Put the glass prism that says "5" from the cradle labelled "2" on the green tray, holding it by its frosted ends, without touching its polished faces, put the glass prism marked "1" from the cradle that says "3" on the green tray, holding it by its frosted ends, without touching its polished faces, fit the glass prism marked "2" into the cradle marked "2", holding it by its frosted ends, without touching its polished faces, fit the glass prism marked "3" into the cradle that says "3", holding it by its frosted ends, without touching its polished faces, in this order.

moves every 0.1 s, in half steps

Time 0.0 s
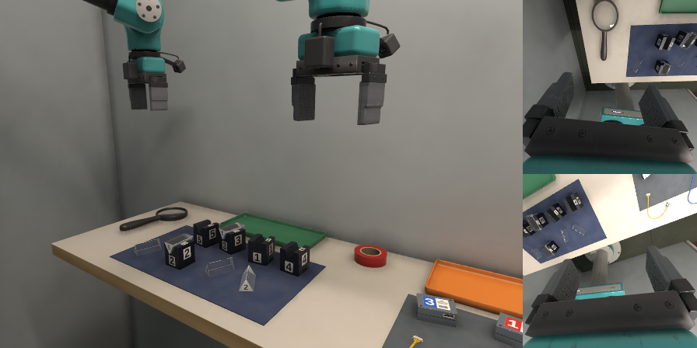C513 R523509367501600500568500427094 L433508458501600501567500426094

hold
R496502502499504502500
R491506505496510505472
R480512512493520509500
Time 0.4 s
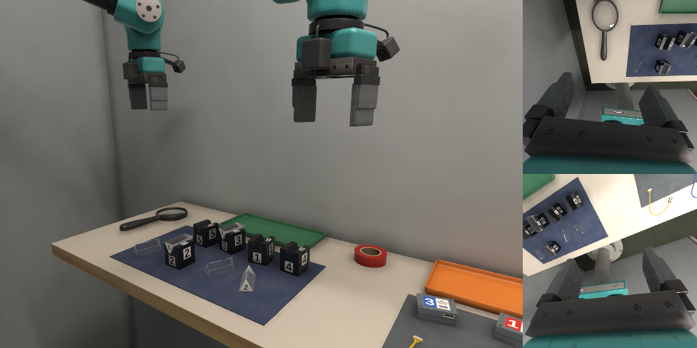C513 R522510368498600498564500423080 L433508458501600501567500426094

R468520518490528513500
R457528525488532516500
R449536529489532517500
R443540534491532518500
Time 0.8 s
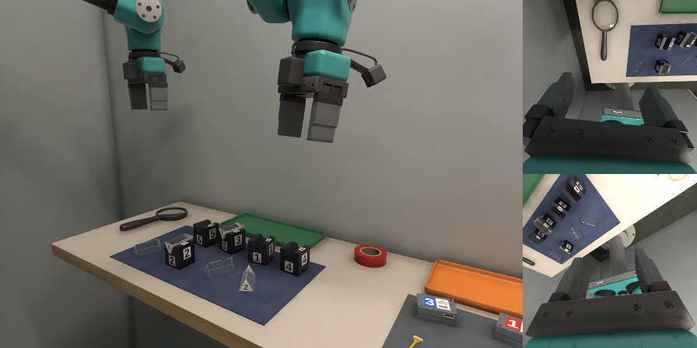C513 R512516373485599492544500410066 L433508458501600501567500426094

R439544536492532519500
R440544534494532518500
R441542533494534518500
R441542533495534519500
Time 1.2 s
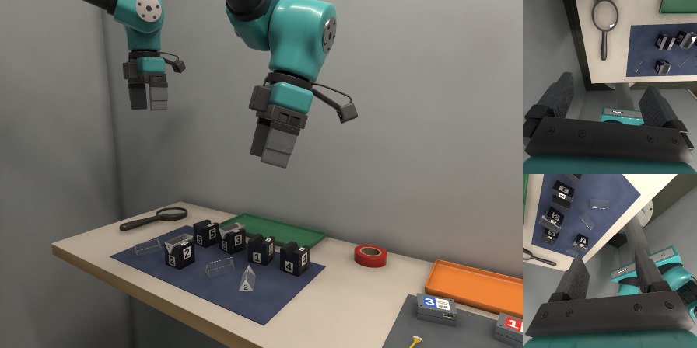C513 R499526381470595493520499402066 L433508458501600501567500426094

R440544534497532520500
R440542534500532520500
R440544534500532520500
R441542533501532518500
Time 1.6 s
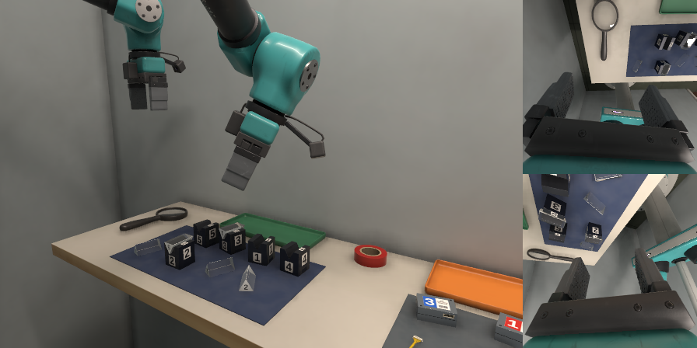C513 R486535389455590501496499400066 L433508458501600501567500426094

R440542534502534520500
R441542533505534519500
R442542535505532519500
R442542535505532519500
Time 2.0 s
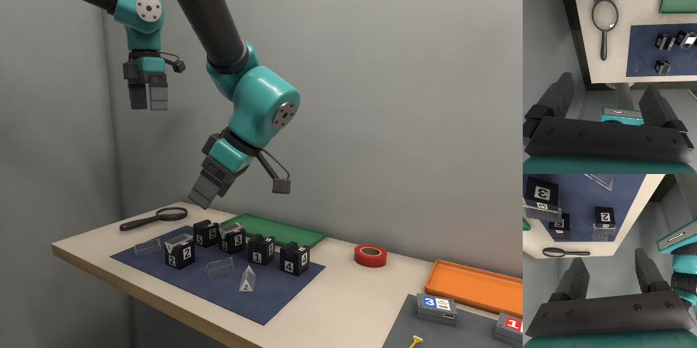C513 R473545396445582516471500404066 L433508458501600501567500426094

R444542532506532518500
R451538527509534517500
R459532523509534517500
R472524516509528515500
